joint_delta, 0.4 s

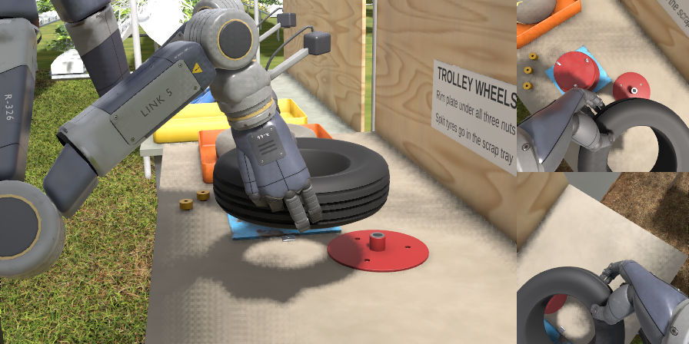R joints 69 28 -78 120 31 -100 114, 423 -166 180, 25 70 -67, 23 -72 -66, 53, tips 16 17 124, 24 86 125, 6 85 125, -10 41 61, -21 39 56. L joints 30 24 -59 115 17 -105 127, 433 55 185, 24 -69 -68, -24 -72 65, 51, tips 16 -18 125, 21 -83 125, 4 -85 126, -13 -77 122, -27 -77 109. Torso joints 716. Base. Camera 305 -973 457, 8 95 -29, 99 -9 -3

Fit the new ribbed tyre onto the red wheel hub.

R484499500504498500513485t501515498i499484499m500487498r500500500l500500500 L510492499505504508490485t500496500i500508500m500507499r500502500l500500500 B500546501
